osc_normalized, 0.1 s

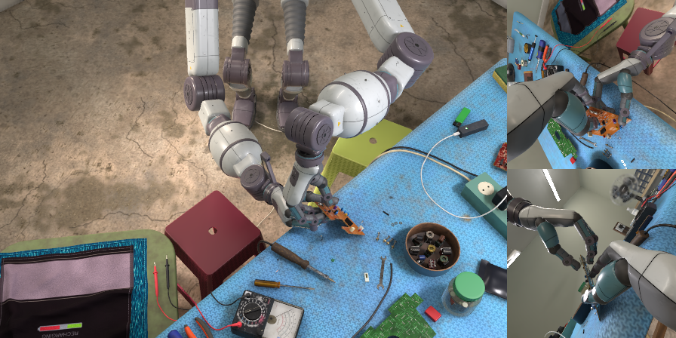R 945 190 56, 14 96 24, 95 -20 23, 24, tips 21 25 157, 23 86 157, 7 53 138. L 967 170 109, 4 62 -78, -54 67 51, 16, tips 22 -41 152, 30 -77 154, 6 -78 154. Camera 1746 44 1397, -56 -3 -83, -6 100 0

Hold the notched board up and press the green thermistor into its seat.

[0.000, 0.000, 0.000, 0.000, 0.000, 0.000, 0.60, 0.000, 0.000, 0.000, 0.000, 0.000, 0.000, 0.000, 0.000, 0.000, 0.000, 0.005, -0.006, 0.000, 0.000, 0.000, 0.71, -0.004, 0.034, 0.008, 0.000, -0.018, 0.009, 0.000, -0.012, 0.009]
